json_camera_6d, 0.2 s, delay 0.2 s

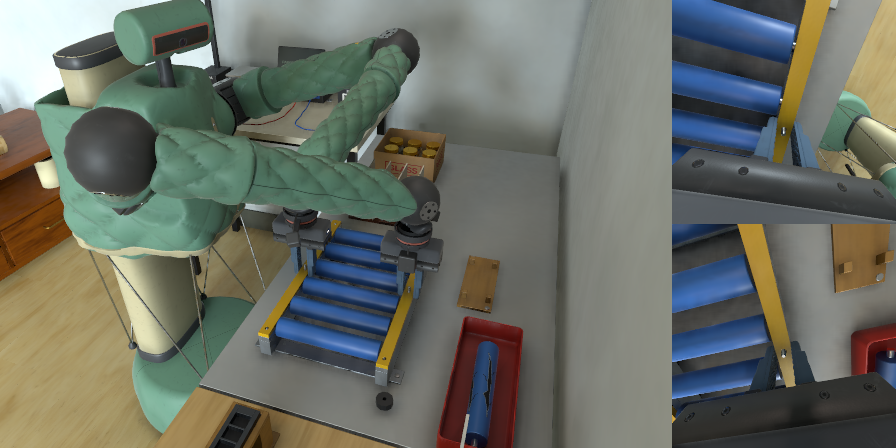R 146 131 1053, 2 83 56, 94 17 -30, 20. L -66 94 1121, 2 83 55, -94 -17 29, 20. Base. Camera 760, -3 -83 -55
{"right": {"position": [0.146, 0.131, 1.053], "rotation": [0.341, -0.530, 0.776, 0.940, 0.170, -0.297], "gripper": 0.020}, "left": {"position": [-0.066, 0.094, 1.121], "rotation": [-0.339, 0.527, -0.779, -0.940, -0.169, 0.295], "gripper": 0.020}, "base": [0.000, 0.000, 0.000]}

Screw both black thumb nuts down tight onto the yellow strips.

{"right": {"position": [0.147, 0.130, 1.054], "rotation": [0.341, -0.530, 0.776, 0.940, 0.169, -0.297], "gripper": 0.035}, "left": {"position": [-0.066, 0.093, 1.120], "rotation": [-0.339, 0.527, -0.779, -0.940, -0.169, 0.295], "gripper": 0.035}, "base": [0.000, 0.000, 0.000]}
